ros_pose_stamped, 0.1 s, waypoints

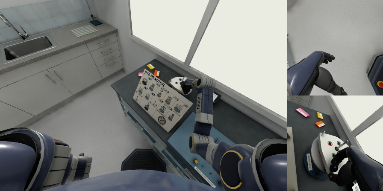R 569 -293 980, 0 0 -100, 100 -2 0, 26, tips 15 26 124, 24 67 125, 6 68 125, -10 41 62, -22 39 56. L 29 467 594, -38 -44 -81, -38 -72 57, 96, tips 15 12 123, 21 -106 124, 4 -106 125, -13 -107 122, -28 -104 102. Base. Camera 104 3 1570, 57 2 -82, 4 -100 0
right_pose: {position: {x: 0.5687, y: -0.2925, z: 0.9797}, orientation: {x: -0.715, y: -0.699, z: 0.003, w: 0.000}}
right_gripper: {position: 0.0262}
right_thumb: {thumb_x: 0.0153, thumb_y: 0.0262, thumb_z: 0.1240}
right_index: {index_x: 0.0240, index_y: 0.0673, index_z: 0.1252}
right_middle: {middle_x: 0.0064, middle_y: 0.0677, middle_z: 0.1253}
right_ring: {ring_x: -0.0097, ring_y: 0.0409, ring_z: 0.0620}
right_little: {little_x: -0.0215, little_y: 0.0393, little_z: 0.0560}
left_pose: {position: {x: 0.0289, y: 0.4674, z: 0.5941}, orientation: {x: 0.919, y: -0.248, z: -0.134, w: 0.276}}
left_gripper: {position: 0.0960}
left_thumb: {thumb_x: 0.0151, thumb_y: 0.0120, thumb_z: 0.1231}
left_index: {index_x: 0.0211, index_y: -0.1057, index_z: 0.1242}
left_middle: {middle_x: 0.0040, middle_y: -0.1062, middle_z: 0.1253}
left_ring: {ring_x: -0.0125, ring_y: -0.1069, ring_z: 0.1215}
left_little: {little_x: -0.0281, little_y: -0.1044, little_z: 0.1022}
base: {forward: 0.0000, left: 0.0000, turn_left: 0.000}

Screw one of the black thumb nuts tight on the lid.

right_pose: {position: {x: 0.5704, y: -0.2938, z: 0.9804}, orientation: {x: -0.472, y: -0.882, z: -0.001, w: 0.002}}
right_gripper: {position: 0.0251}
right_thumb: {thumb_x: 0.0152, thumb_y: 0.0264, thumb_z: 0.1240}
right_index: {index_x: 0.0240, index_y: 0.0668, index_z: 0.1252}
right_middle: {middle_x: 0.0064, middle_y: 0.0675, middle_z: 0.1252}
right_ring: {ring_x: -0.0098, ring_y: 0.0410, ring_z: 0.0642}
right_little: {little_x: -0.0214, little_y: 0.0397, little_z: 0.0575}
left_pose: {position: {x: 0.0289, y: 0.4680, z: 0.5942}, orientation: {x: 0.919, y: -0.245, z: -0.135, w: 0.279}}
